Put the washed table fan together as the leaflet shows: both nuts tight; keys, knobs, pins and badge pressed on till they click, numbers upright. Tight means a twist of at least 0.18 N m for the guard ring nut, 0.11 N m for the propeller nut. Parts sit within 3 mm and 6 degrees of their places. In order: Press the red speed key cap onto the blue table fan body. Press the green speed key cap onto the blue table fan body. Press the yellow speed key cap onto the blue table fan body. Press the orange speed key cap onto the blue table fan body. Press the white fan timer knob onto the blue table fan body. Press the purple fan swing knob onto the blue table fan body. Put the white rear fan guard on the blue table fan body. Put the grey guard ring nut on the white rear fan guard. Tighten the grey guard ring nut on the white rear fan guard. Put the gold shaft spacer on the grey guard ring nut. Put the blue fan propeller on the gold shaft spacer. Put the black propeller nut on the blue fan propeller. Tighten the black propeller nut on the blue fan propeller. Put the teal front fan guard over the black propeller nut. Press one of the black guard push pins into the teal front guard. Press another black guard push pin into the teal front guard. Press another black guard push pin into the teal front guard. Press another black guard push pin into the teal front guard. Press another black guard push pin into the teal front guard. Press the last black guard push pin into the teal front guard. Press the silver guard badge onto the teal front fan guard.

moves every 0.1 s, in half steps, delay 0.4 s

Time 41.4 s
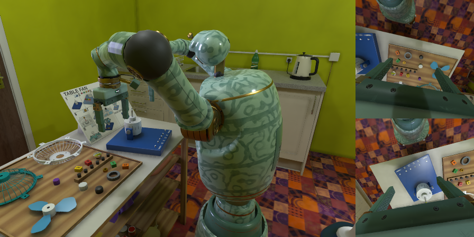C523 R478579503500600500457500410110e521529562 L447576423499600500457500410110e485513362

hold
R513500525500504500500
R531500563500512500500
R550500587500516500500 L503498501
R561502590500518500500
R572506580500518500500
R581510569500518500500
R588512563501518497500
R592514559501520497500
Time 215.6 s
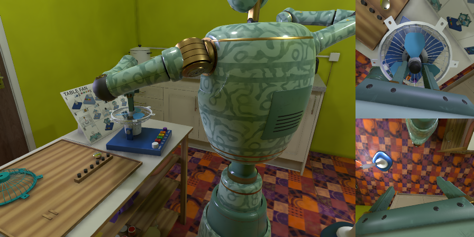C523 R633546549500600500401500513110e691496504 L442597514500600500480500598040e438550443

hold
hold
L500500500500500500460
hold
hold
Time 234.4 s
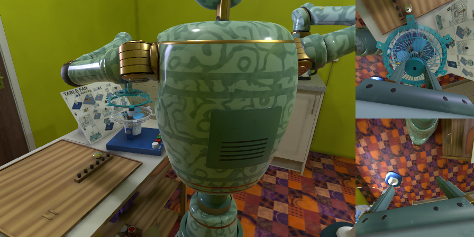C523 R622546486500600500409500541110e663496426 L442575515500600500451500587047e409542456

hold
L497528495
L495554494
L495554494e507542487
L499536498
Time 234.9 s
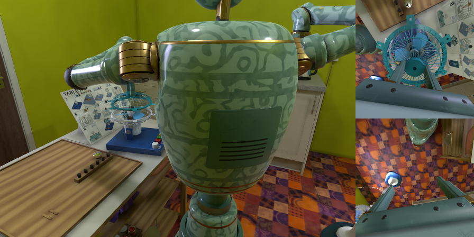C523 R622546486500600501409500541110e663496426 L442577516500600500451500587047e409544455

L502524499500500500500
L502518499
L499510498
L499504498
hold
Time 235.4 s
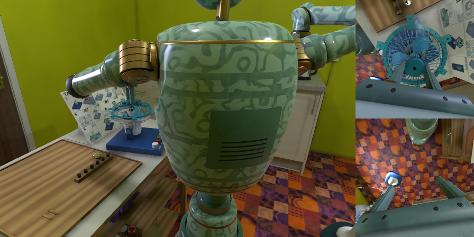C523 R621546486500600501409500541110e663496426 L442588515500600500451500587047e410551453

hold
L500502500500500500511
hold
hold
hold
L499488498
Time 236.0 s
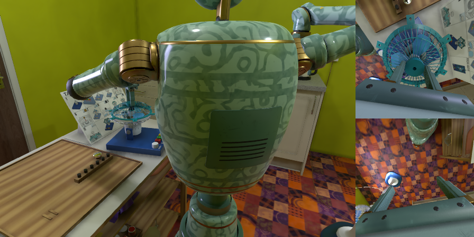C523 R622546486500600501409500541110e663496426 L442590515500600500451500587051e411553452

L499466498
L494450487500496500471
L484444463500486500500
L470460436500476500500
L460490415497468499500
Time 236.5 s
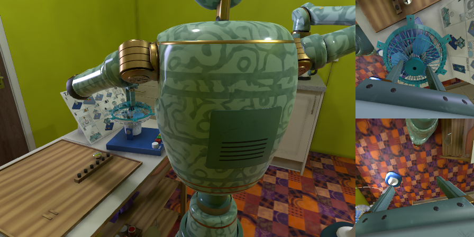C523 R622546486500600501409500541110e663496426 L442589515500600500451500587058e411552452

L454516404497464499500e456486399
L453528401497462499500e460482388
L456538403500462500500e468472386
L460552411500460500500
L464570424497458499500
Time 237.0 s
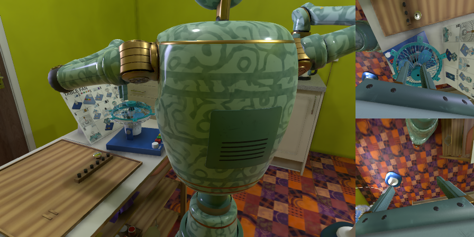C523 R622546486500600500409500541110e663496426 L435580501500600500435500576029e402543442

L473586442497458499500
L480598456500460500500
L485602465500462500500
L487600470500468500500
L491594478500474500500
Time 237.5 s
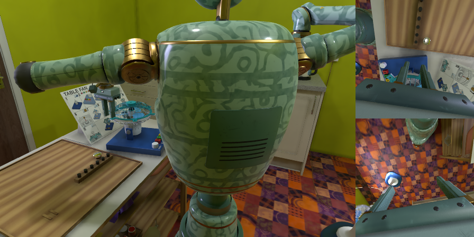C523 R622546485500600501409500541110e663496426 L424594478500600500412500548029e394535415

L496576487500484500500
L497550495
L499524498
L500508500
hold
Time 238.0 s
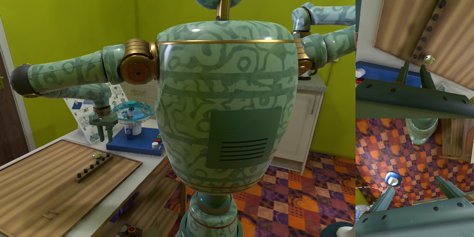C523 R621546486500600501409500541110e663496426 L420622470500600499402500519029e395539410

hold
hold
L500524500500498500496
L498550501
L498554501
L500540500
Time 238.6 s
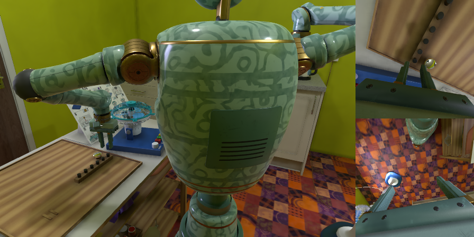C523 R622546486500600501409500541110e663496426 L420626470500600500402500519029e395540410

L502522499
hold
hold
L498498501502500499475
hold
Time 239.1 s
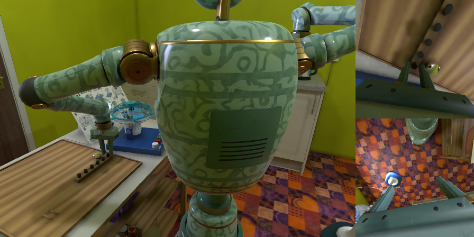C523 R621546486500600501409500541110e663496426 L420636470500600499402500518025e397547412

hold
hold
hold
hold
L499476498
